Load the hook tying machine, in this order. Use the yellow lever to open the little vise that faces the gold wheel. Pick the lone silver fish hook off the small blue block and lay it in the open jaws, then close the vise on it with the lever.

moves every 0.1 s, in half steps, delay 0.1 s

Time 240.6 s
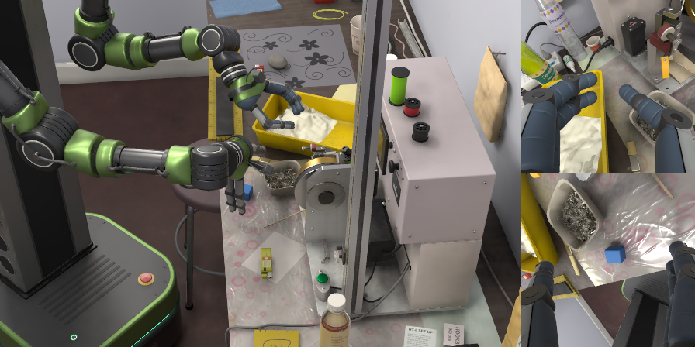C542 R489818601520588543463547420126t500426647i512575647m488575647e388777587 L513800633585547477458537418024t500521646i512480647m488480646e395788691

Rt500519507i500487505m500489504
Rt500554510i500467510m500469509
Rt500585500i500446509m500448510
Rt500597476i500450505m500450506
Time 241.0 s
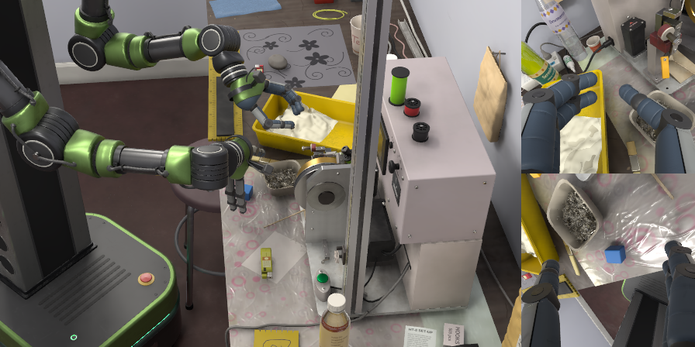C542 R489818601520588543463547420105t500443653i512565652m488566651e388777587 L513800633585547477458537418024t500521646i512480647m488480646e395788691

Rt500569473
hold
Rt500514490i500490499
Rt500505495i500481494m500478493
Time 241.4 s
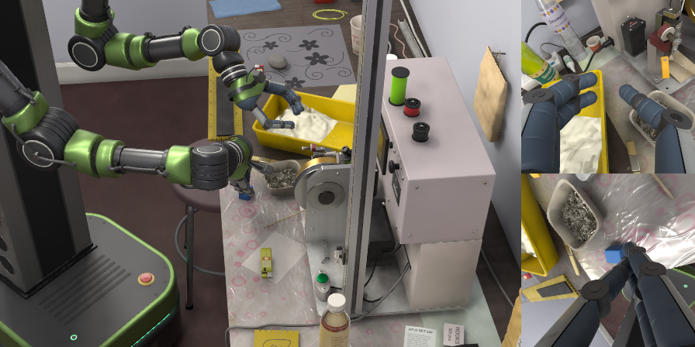C542 R489818601520588543463547420000t500523642i512526658m488527658e388777587 L513800633585547477458537418024t500521646i512480647m488480646e395788691

Rt500495499i500479481m500478480
Rt500488500i500485462m500485461
Rt500482502i500493456m500493456
Rt500480504i500497468m500497469
